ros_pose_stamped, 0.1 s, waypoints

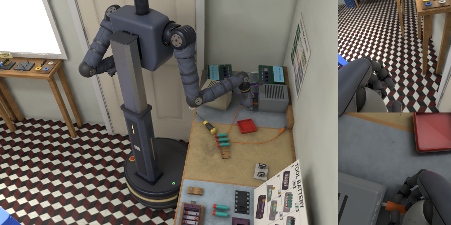R 360 -517 32, 67 -15 -73, -73 -29 -61, 1, tips 16 35 105, 18 58 108, 7 45 62, -10 43 56, -22 42 51. L 92 394 83, 28 31 -91, 74 -67 0, 11, tips 17 -28 106, 18 -66 108, 7 -43 74, -10 -40 66, -21 -39 60. Base. Camera -1009 -1029 1311, 55 48 -68, 60 -79 -7
right_pose: {position: {x: 0.3598, y: -0.5174, z: 0.0316}, orientation: {x: -0.730, y: 0.576, z: -0.331, w: 0.160}}
right_gripper: {position: 0.0011}
right_thumb: {thumb_x: 0.0156, thumb_y: 0.0351, thumb_z: 0.1054}
right_index: {index_x: 0.0184, index_y: 0.0575, index_z: 0.1077}
right_middle: {middle_x: 0.0066, middle_y: 0.0449, middle_z: 0.0623}
right_ring: {ring_x: -0.0098, ring_y: 0.0429, ring_z: 0.0560}
right_little: {little_x: -0.0220, little_y: 0.0417, little_z: 0.0509}
left_pose: {position: {x: 0.0923, y: 0.3943, z: 0.0827}, orientation: {x: -0.892, y: -0.399, z: -0.196, w: 0.086}}
left_gripper: {position: 0.0115}
left_thumb: {thumb_x: 0.0171, thumb_y: -0.0282, thumb_z: 0.1063}
left_index: {index_x: 0.0177, index_y: -0.0659, index_z: 0.1076}
left_middle: {middle_x: 0.0066, middle_y: -0.0435, middle_z: 0.0740}
left_ring: {ring_x: -0.0098, ring_y: -0.0399, ring_z: 0.0659}
left_little: {little_x: -0.0211, little_y: -0.0391, little_z: 0.0596}
base: {forward: 0.0000, left: 0.0000, turn_left: 0.000}

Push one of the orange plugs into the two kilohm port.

right_pose: {position: {x: 0.3658, y: -0.5284, z: 0.0325}, orientation: {x: -0.733, y: 0.570, z: -0.336, w: 0.158}}
right_gripper: {position: 0.0000}
right_thumb: {thumb_x: 0.0206, thumb_y: 0.0581, thumb_z: 0.0909}
right_index: {index_x: 0.0235, index_y: 0.0355, index_z: 0.0917}
right_middle: {middle_x: 0.0065, middle_y: 0.0449, middle_z: 0.0632}
right_ring: {ring_x: -0.0098, ring_y: 0.0421, ring_z: 0.0565}
right_little: {little_x: -0.0210, little_y: 0.0411, little_z: 0.0523}
left_pose: {position: {x: 0.0932, y: 0.3925, z: 0.0836}, orientation: {x: -0.891, y: -0.399, z: -0.197, w: 0.087}}
left_gripper: {position: 0.0126}
left_thumb: {thumb_x: 0.0171, thumb_y: -0.0277, thumb_z: 0.1064}
left_index: {index_x: 0.0174, index_y: -0.0662, index_z: 0.1074}
left_middle: {middle_x: 0.0066, middle_y: -0.0435, middle_z: 0.0741}
left_ring: {ring_x: -0.0099, ring_y: -0.0400, ring_z: 0.0658}
left_little: {little_x: -0.0208, little_y: -0.0388, little_z: 0.0593}
base: {forward: 0.0001, left: 0.0000, turn_left: 0.001}
